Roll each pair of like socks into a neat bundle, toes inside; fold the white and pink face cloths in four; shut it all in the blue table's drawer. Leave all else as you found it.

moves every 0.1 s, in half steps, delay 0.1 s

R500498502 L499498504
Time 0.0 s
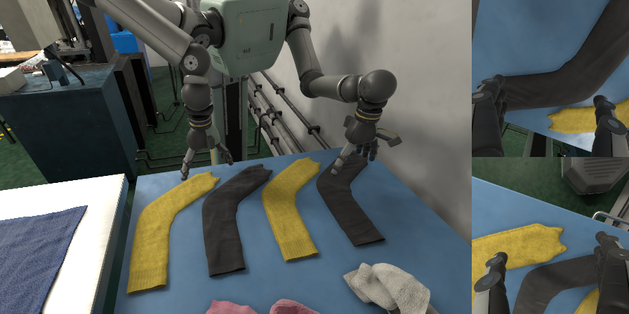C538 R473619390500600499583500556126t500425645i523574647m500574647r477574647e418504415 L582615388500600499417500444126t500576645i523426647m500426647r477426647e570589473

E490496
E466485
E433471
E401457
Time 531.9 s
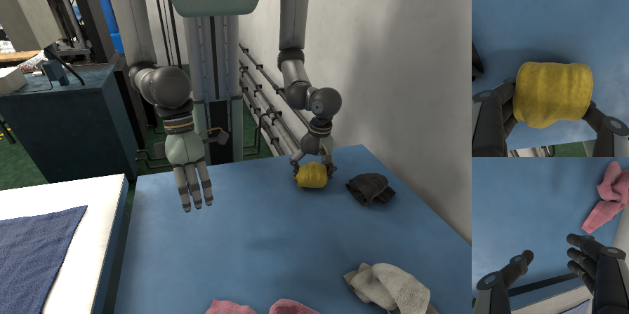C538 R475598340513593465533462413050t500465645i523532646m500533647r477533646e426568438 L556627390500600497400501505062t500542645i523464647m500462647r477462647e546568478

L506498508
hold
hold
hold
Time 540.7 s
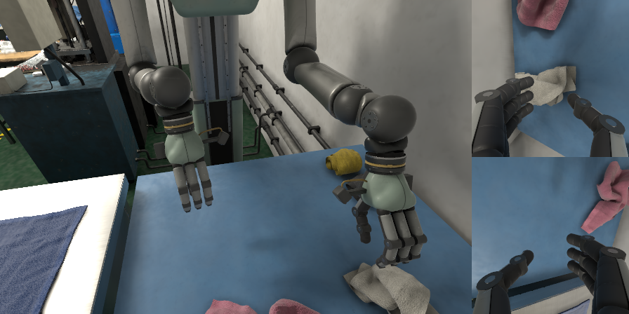C538 R475598340513593465533462413050t500465645i523532646m500533647r477533646e425568439 L562602310505590457482543588051t500535645i523467647m500467647r477467647e544556425

hold
Li500499500
Lt500506502i500490502m500494502r500490502
Lt500517504i500470501m500481503r500471501
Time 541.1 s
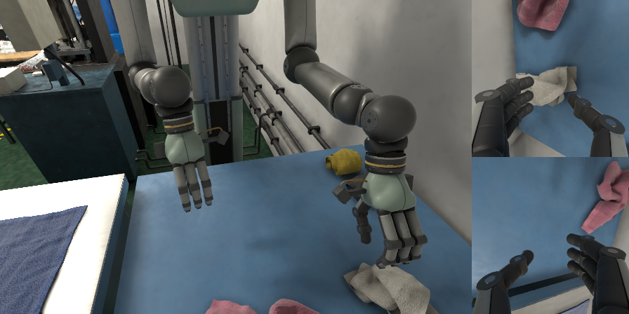C538 R474598340513593465533462413050t500465645i523532646m500533647r477533646e426568439 L562602310505590457482544588051t500535645i523467647m500467647r477467647e544556425

Lt500533502i500451494m500472502r500451494
Lt500533499i500449488m500466498r500449487
Lt500528496i500463486m500475497r500462486
Lt500515496i500479489r500479489
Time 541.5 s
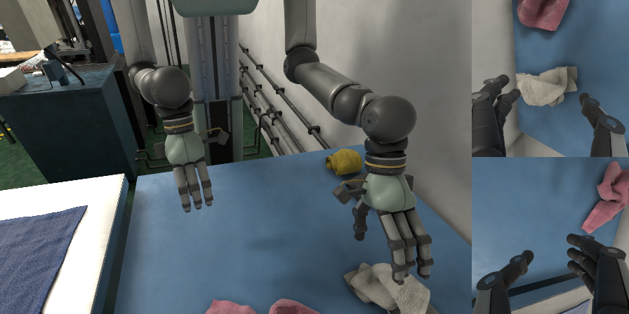C538 R475598340513593465533462413050t500465645i523532646m500533647r477533646e426568439 L562602310505590457482544588111t500564648i523416642m500436649r477417642e544556425

Lt500508498i500487491r500489493
Lt500504499i500491493r500491493
Lt500497500m500501500
L499500504499492504500t500491500m500505500
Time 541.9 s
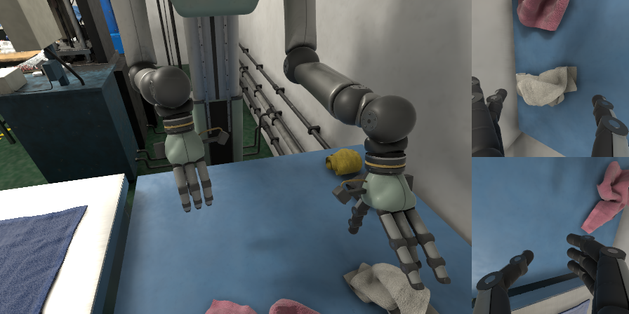C538 R475598340513593465533462413050t500465645i523532646m500533647r477533646e426568439 L562602310505590457482544588126t500575645i523399631m500427647r477400631e544556425

L498502506498484508500t500489500m500508500
L497502505497480510500t500490499m500510499
L497502505497480510500t500492499m500510499
L497502505497480510500t500493499m500510499
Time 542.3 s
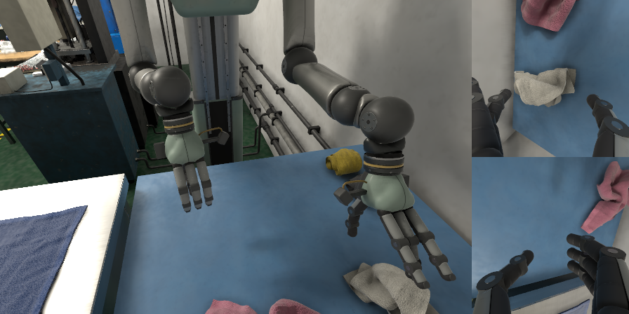C538 R475598340513593465533462413050t500465645i523532646m500533647r477533646e426568439 L562602311505590456469543585109t500563646i523399631m500437647r477398629e541556426

L497502505498480508500t500494500m500511500
L497502505498478508500t500495500m500511500
L498502506499480510500t500494500m500512501
L498502508499480510500t500493499m500512500
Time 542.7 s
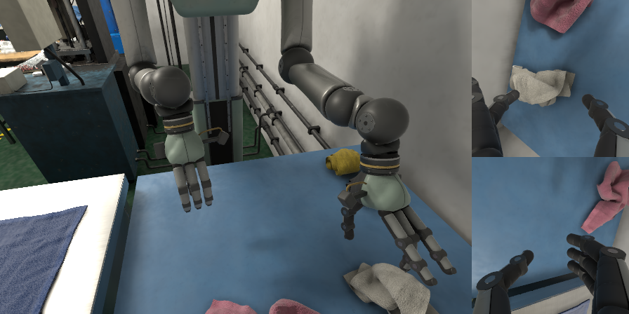C538 R475598340513593465533462413050t500465645i523532646m500533647r477533646e426568439 L561603312506589456454542578090t500557645i523399631m500449646r477398629e539556426

L496502507497480510500t500492500m500512500
L497502505498480508500t500492500m500512500
L497502505497480510500t500492500m500511500
L497502505497480510500t500491500m500512500
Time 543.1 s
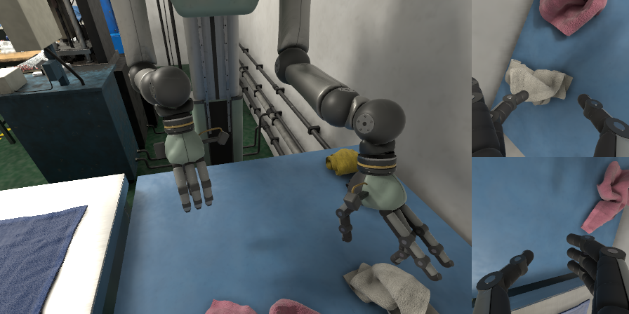C538 R474598340513593465533462413050t500465645i523532646m500533647r477533646e426568439 L561604313506589456440539570069t500549645i523399631m500463647r477398629e537556426

L498502508500480508500t500491500m500512500
L497502505500480508500t500491500m500512500
L497502505497480510500t500491500m500512500
L497502505497480510500t500489500m500505500
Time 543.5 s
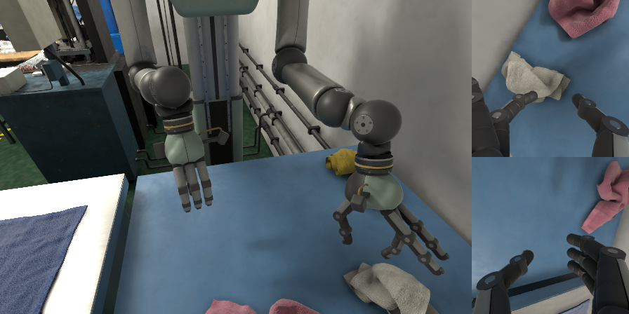C538 R475598340513593465533462413050t500465645i523532646m500533647r477533646e426568439 L560605313506589456427534559046t500540645i523399631m500476647r477398629e534556426

L496502507497480510500t500488500m500505500
L497502505497478510500t500488500m500504500
L498502506498480508500t500488500
L498502506500480508500t500488500e501500498
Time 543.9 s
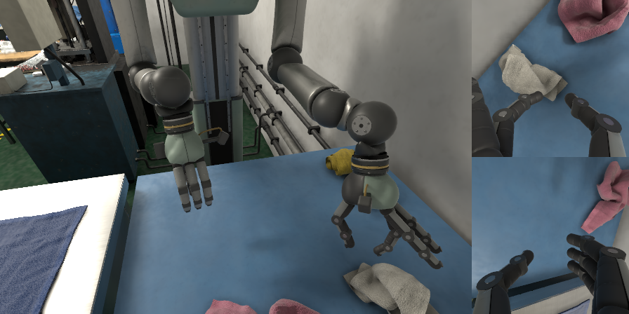C538 R474598340513593465533462413050t500465645i523532646m500533647r477533646e426568439 L559606314507589455416530546028t500528645i523399631m500483647r477398629e531556426

L497502505499480510500t500494498i500499499m500510497r500501501
L498506506498480508500t500498500m500501500r500500499e501500502
L499510504498480508500t500498500m500499500r500500499e507502504
L499514504498478506500t500495499m500504498r500501500e510504503
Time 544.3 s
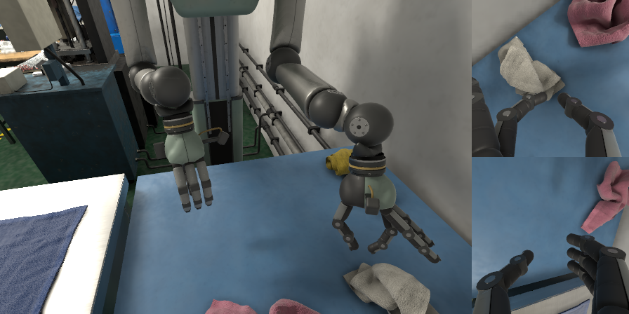C538 R474598340513593465533462413050t500465645i523532646m500533647r477533646e426568439 L559607315508589455409524533015t500520645i523399631m500488646r477398630e532557427

L499514504497478505500t500488496i500502501m500515493r500503503e506502502
L499514504497480505500t500498500i500498498m500498501r500499500e498498499
L499514504498480506500i500496496r500499500e493496494
L498514501498478506500r500498499e498498493
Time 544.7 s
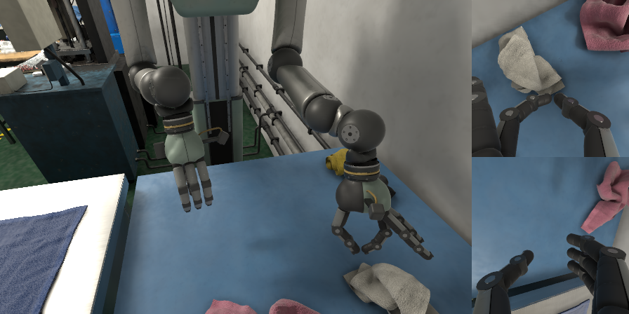C538 R475598340513593465533462413050t500465645i523532646m500533647r477533646e426568439 L559611315511589455404521517004t500514643i523402633m500493644r477398630e532557428

L498514501498478506500i500496496e505498497
L499516502497478505500i500496496e503498497
L499514502497480505500m500499500r500499499e501498496
L499514504498480506500i500496496e503498495
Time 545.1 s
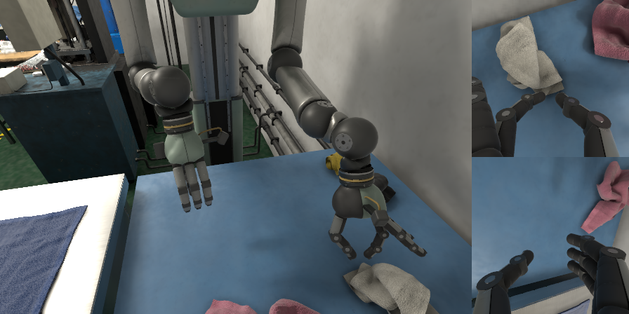C538 R474598340513593465533462413050t500465645i523532646m500533647r477533646e426568439 L559615315514589456401516500014t500517645i523401632m500485647r477399630e532557428

L499514504498478506500e500496492
L499516504498478508500e494494490
L498514501496478507500e498494491
L499514502497478505500i500496496e504496493
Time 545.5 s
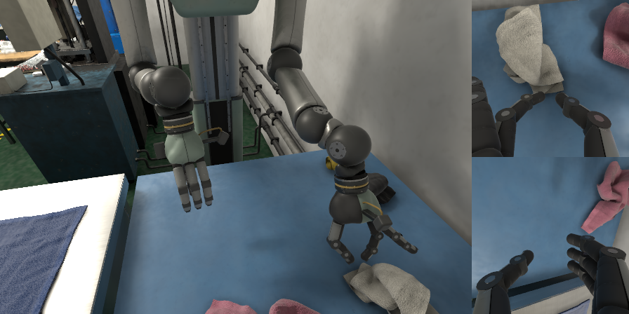C538 R474598340513593465533462413050t500465645i523532646m500533647r477533646e426568439 L559618315517589457402511484015t500517645i523401633m500485647r477399630e532556427

L499514502498480506500e501494490
L499514502498480506500e495492486
L497512503498480506500i500496496e499492489
L499508504e504496493
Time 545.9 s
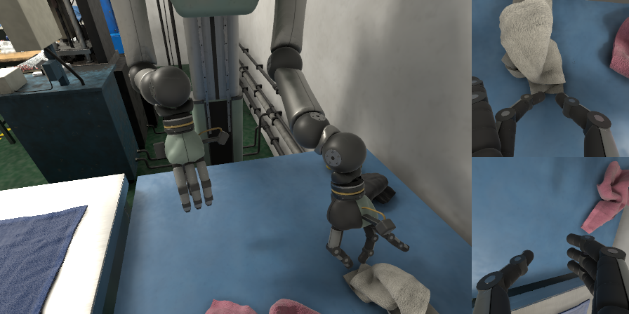C538 R475598340513593465533462413050t500465645i523532646m500533647r477533646e426568439 L558622315519589459405506469015t500517645i523401633m500485647r477399630e532555425

L501502502500496500500
Li500496496
hold
hold
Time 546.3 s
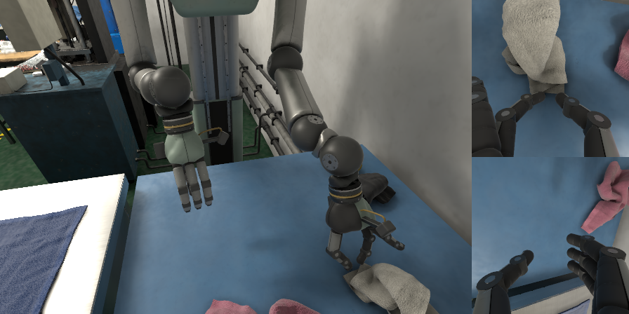C538 R474598340513593465533462413050t500465645i523532646m500533647r477533646e426568439 L559623315520589459406506465015t500517645i523402633m500485647r477399630e532555425

L499502502
L499508502i500496496
L499510502
L500510500499500498500
L500508500
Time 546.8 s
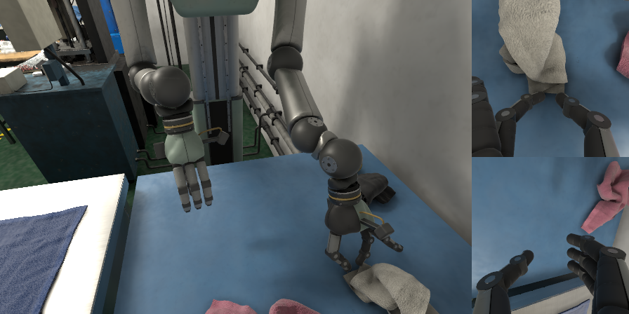C538 R474598340513593465533462413050t500465645i523532646m500533647r477533646e426568439 L558625315521589459406506465015t500517645i523402633m500485647r477399630e532555424

L499510502i500496496
L500508500
L500508500
L501506496
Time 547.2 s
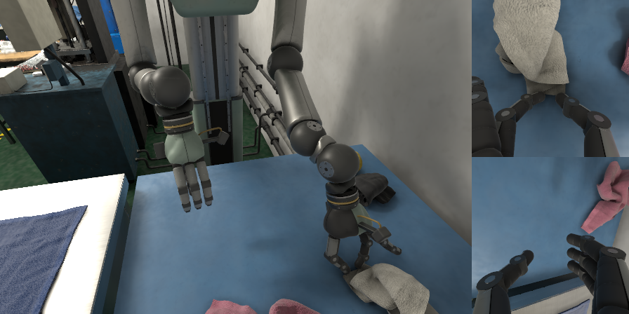C538 R474598340513593465533462413050t500465645i523532646m500533647r477533646e426568439 L558627315521589459406507465015t500517645i523402633m500485647r477399630e532554424

L504502493i500496496
L505500491501500498500
L504502493
L502504494
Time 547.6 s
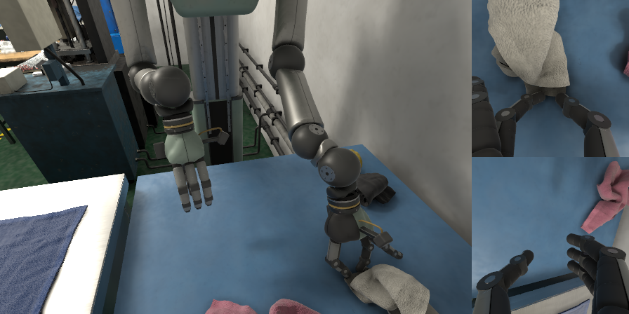C538 R474598340513593465533462413050t500465645i523532646m500533647r477533646e426568439 L559628313522589459406507466015t500517645i523403634m500485647r477399630e533553421

L501508498
Li500496496
Lt500502501
L501506502
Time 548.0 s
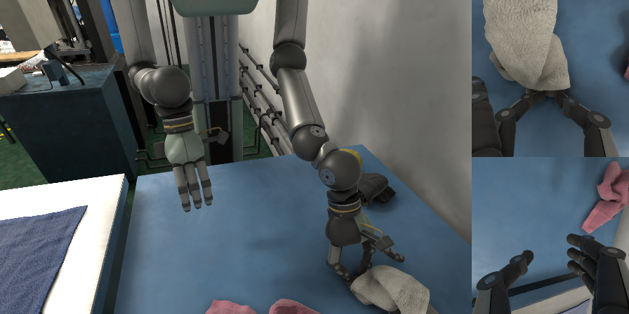C538 R474598340513593465533462413050t500465645i523532646m500533647r477533646e426568439 L559629312522589459406507465014t500516644i523403634m500485647r477399630e533552420

hold
L501504502t500503502i500496497
L501494504
L501484504
L499480502t500503501i500496496
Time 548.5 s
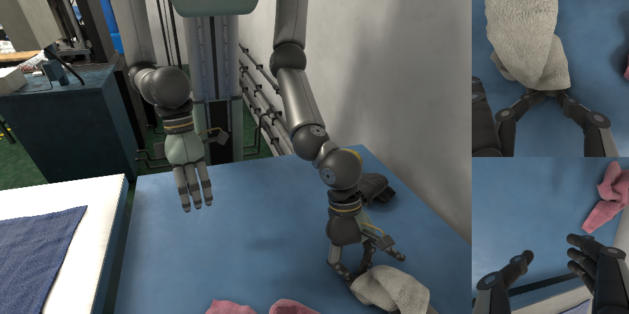C538 R474598340513593465533462413050t500465645i523532646m500533647r477533646e426568439 L559627312522589459406507466016t500518646i523401632m500485647r477399630e533553420

L500480500t500501500
L504488493t500499499i500496497
L506498487499500502500
L505508491
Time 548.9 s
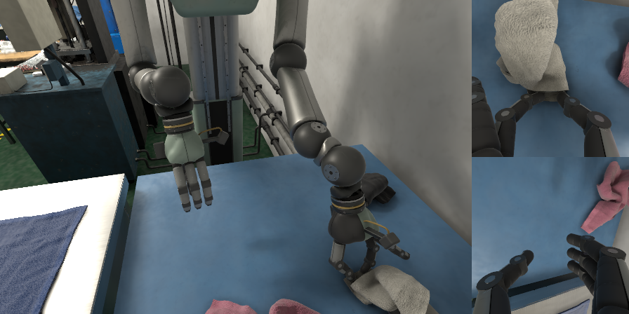C538 R474598340513593465533462413050t500465645i523532646m500533647r477533646e426568439 L560625310521589459406507466016t500518645i523399631m500485647r477399630e533551419

L502514499
L501514502
L499512504
hold
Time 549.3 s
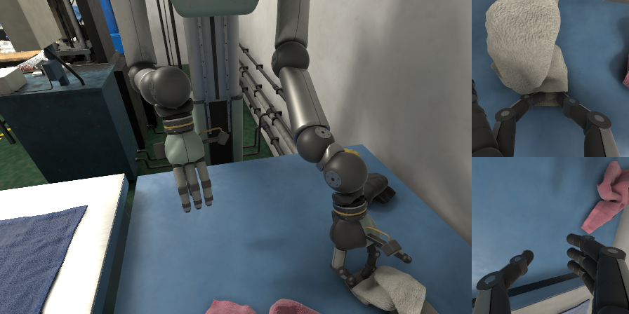C538 R474598340513593465533462413050t500465645i523532646m500533647r477533646e426568439 L560628309521589459406507466015t500517645i523397629m500485647r477399630e534550417

hold
hold
hold
L501494504
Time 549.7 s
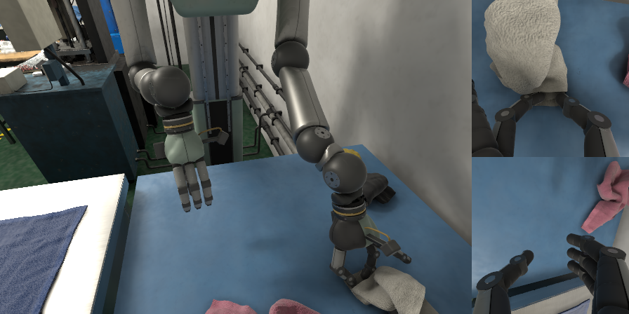C538 R474598340513593465533462413050t500465645i523532646m500533647r477533646e426568439 L560628309521589459406506466015t500517645i523397629m500484647r477399630e534550417

L501486504t500501501
L498482506
L498482508
L497492512500498500500
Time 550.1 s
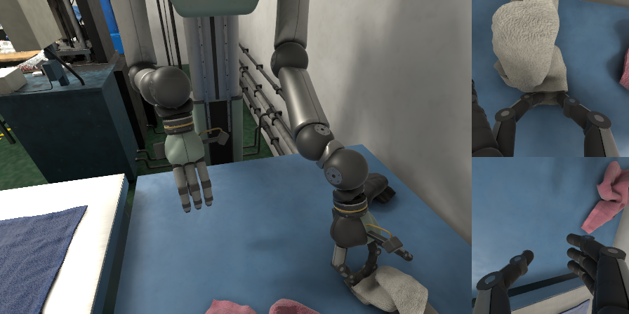C538 R475598340513593465533462413050t500465645i523532646m500533647r477533646e426568439 L560625310521589459406506466016t500518645i523397629m500484647r477399630e533551419

L497500510500496500500
L497506505
L499510502
L499514502
